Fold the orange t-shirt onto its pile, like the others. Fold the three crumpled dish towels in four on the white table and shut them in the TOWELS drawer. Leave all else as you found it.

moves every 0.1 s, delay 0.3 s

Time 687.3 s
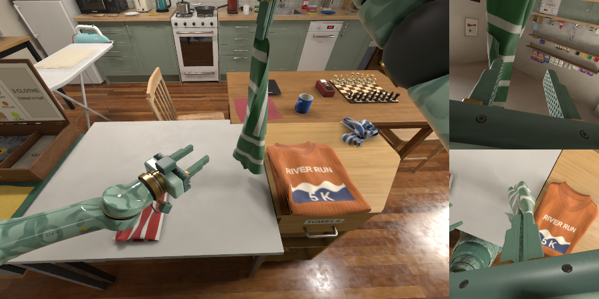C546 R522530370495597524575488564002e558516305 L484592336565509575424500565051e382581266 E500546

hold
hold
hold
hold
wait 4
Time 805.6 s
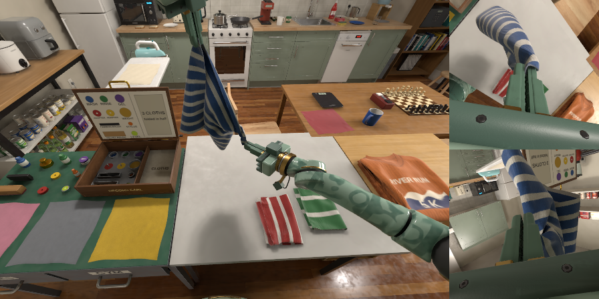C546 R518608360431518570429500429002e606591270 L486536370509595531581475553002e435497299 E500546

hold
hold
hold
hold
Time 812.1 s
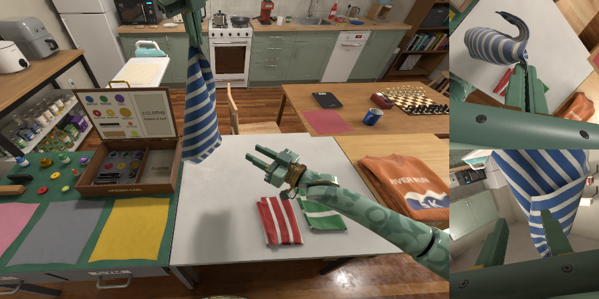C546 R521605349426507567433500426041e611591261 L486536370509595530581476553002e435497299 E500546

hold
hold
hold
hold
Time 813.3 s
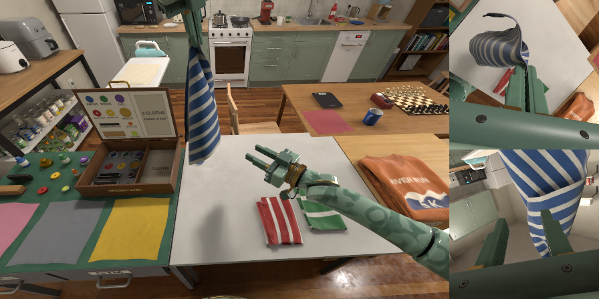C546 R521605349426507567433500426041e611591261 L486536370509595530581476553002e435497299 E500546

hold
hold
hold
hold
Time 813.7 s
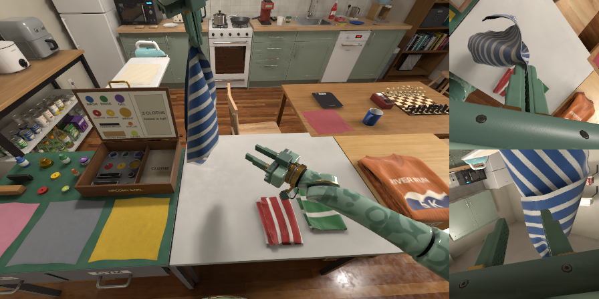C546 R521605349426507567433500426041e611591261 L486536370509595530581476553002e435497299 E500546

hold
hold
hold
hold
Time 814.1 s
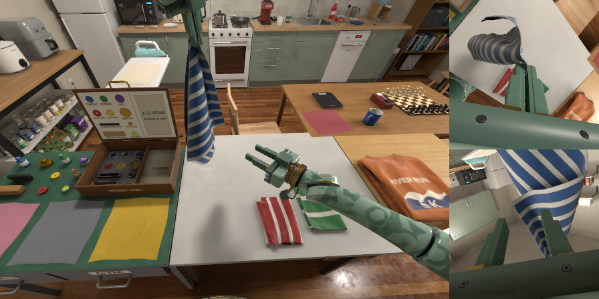C546 R521605349426507567433500426041e611591261 L486536370509595530581476553002e435497299 E500546

hold
hold
hold
hold
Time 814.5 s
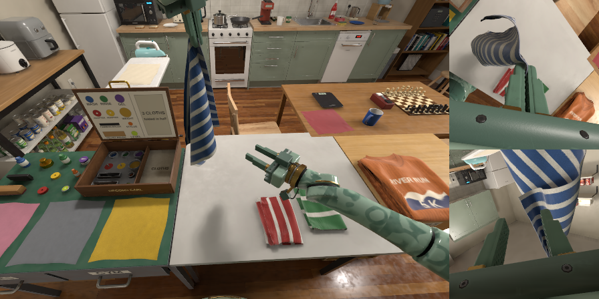C546 R521605349426507567433500426041e611591261 L486536370509595530581476553002e435497299 E500546

hold
hold
hold
hold
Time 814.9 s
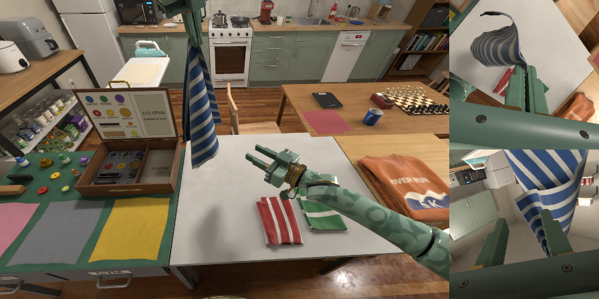C546 R521605349426507567433500426041e611591261 L486536370509595530581476553002e435497299 E500546

hold
hold
hold
hold
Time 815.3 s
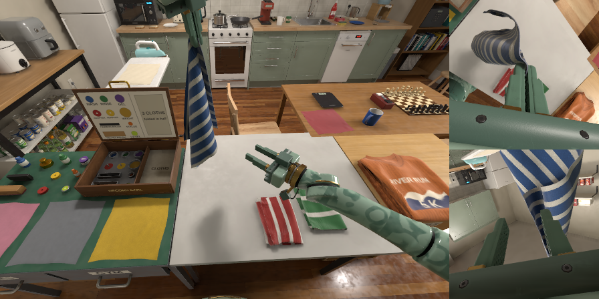C546 R521605349426507567433500426041e611591261 L486536370509595530581476553002e435497299 E500546

hold
hold
hold
hold
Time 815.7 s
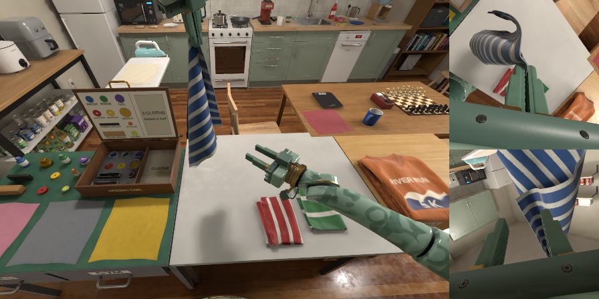C546 R521605349426507567433500426041e611591261 L486536370509595530581476553002e435497299 E500546

hold
hold
hold
hold
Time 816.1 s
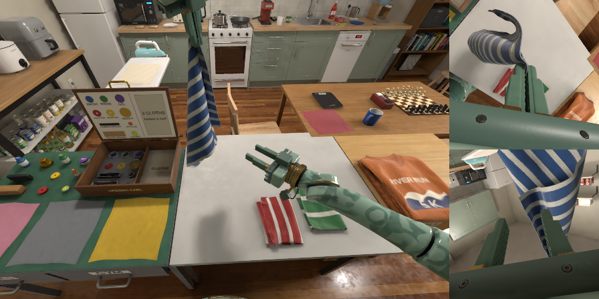C546 R521605349426507567433500426041e611591261 L486536370509595530581476553002e435497299 E500546

hold
hold
hold
hold
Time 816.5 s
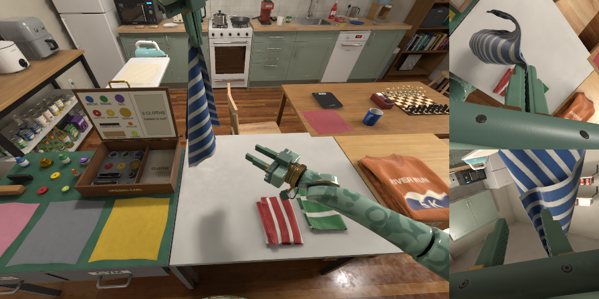C546 R521605349426507567433500426041e611591261 L486536370509595530581476553002e435497299 E500546

hold
hold
hold
hold
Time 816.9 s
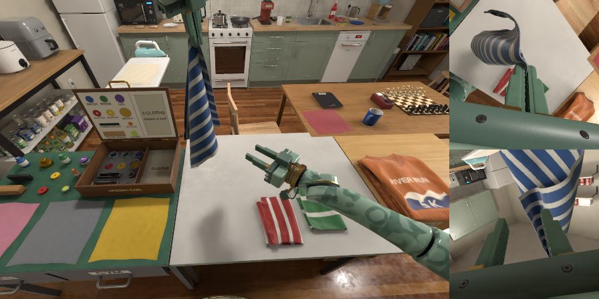C546 R521605349426507567433500426041e611591261 L486536370509595530581476553002e435497299 E500546

hold
hold
hold
hold
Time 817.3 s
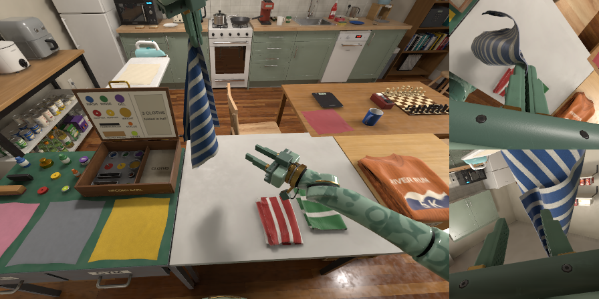C546 R521605349426507567433500426041e611591261 L486536370509595530581476553002e435497299 E500546

hold
hold
hold
hold
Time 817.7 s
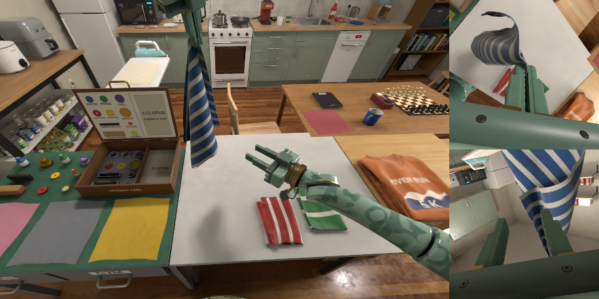C546 R521605349426507567433500426041e611591261 L486536370509595530581476553002e435497299 E500546

hold
hold
hold
hold
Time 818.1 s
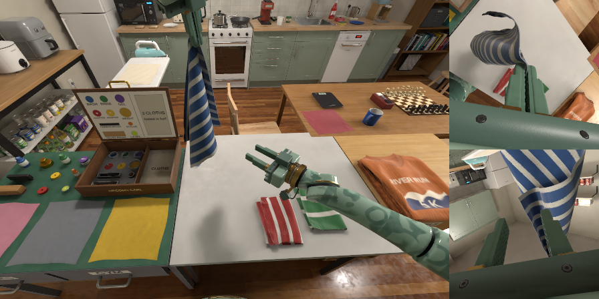C546 R521605349426507567433500426041e611591261 L486536370509595530581476553002e435497299 E500546

hold
hold
hold
hold
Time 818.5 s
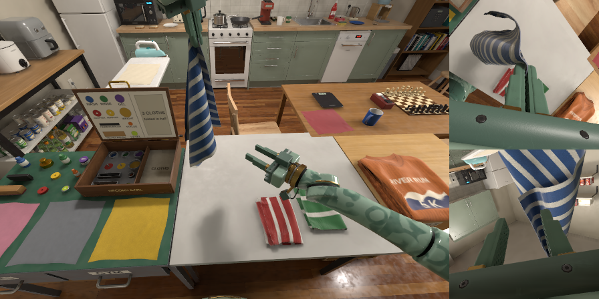C546 R521605349426507567433500426041e611591261 L486536370509595530581476553002e435497299 E500546

hold
hold
hold
hold
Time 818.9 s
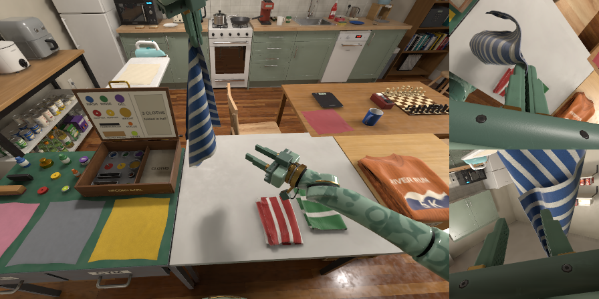C546 R521605349426507567433500426041e611591261 L486536370509595530581476553002e435497299 E500546

hold
hold
hold
hold
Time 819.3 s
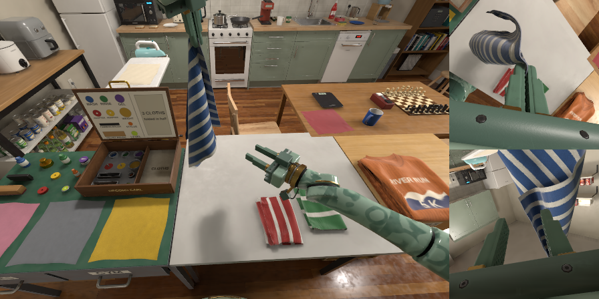C546 R521605349426507567433500426041e611591261 L486536370509595530581476553002e435497299 E500546

hold
hold
hold
hold
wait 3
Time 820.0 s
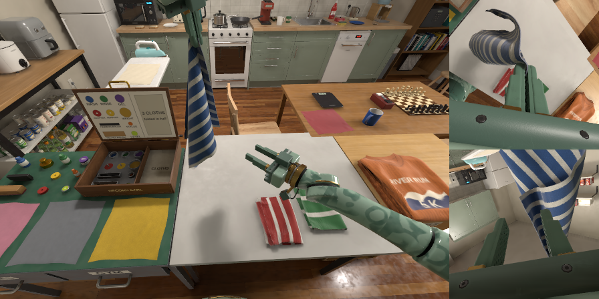C546 R521605349426507567433500426041e611591261 L486536370509595530581476553002e435497299 E500546

hold
hold
hold
hold
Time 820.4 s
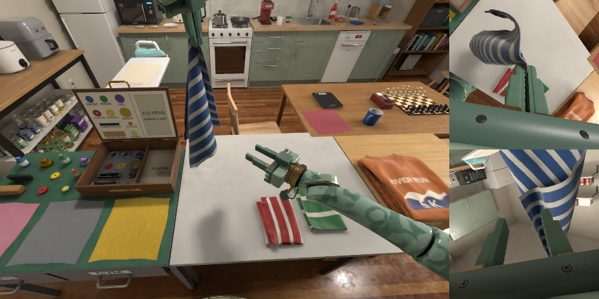C546 R521605349426507567433500426041e611591261 L486536370509595530581476553002e435497299 E500546

hold
hold
hold
hold
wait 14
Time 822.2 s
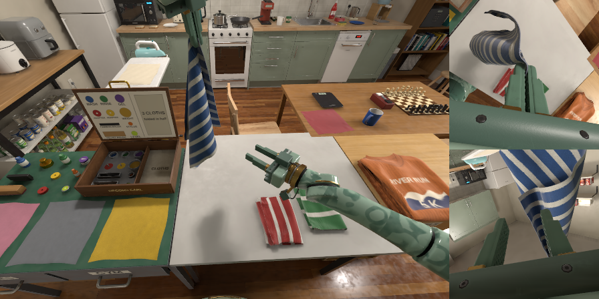C546 R521605349426507567433500426041e611591261 L486536370509595530581476553002e435497299 E500546

hold
hold
hold
hold
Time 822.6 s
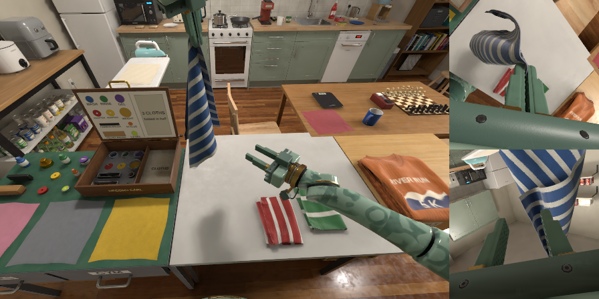C546 R521605349426507567433500426041e611591261 L486536370509595530581476553002e435497299 E500546

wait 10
R499497505501498501500
R497495512501496501500
R495494518501493500500
R493494522500491500500
R493493523500491500500
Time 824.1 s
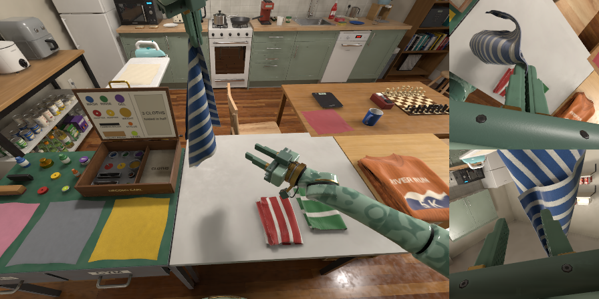C546 R521604351425506565435500424041e611590263 L486536370509595530581476553002e435497299 E500546

R491493521500491501500
R489494519501491501500
R488495518501490500500
R487496516501491500500
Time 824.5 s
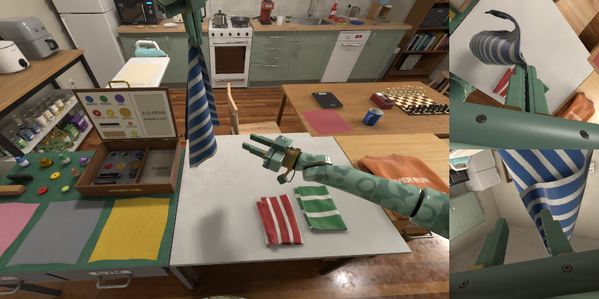C546 R518602360417505556444499417041e611578277 L486536370509595530581476553002e435497299 E500546

R486496515501492500496
R484497513500493500500
R482498512500493500500
R480499511500494500500
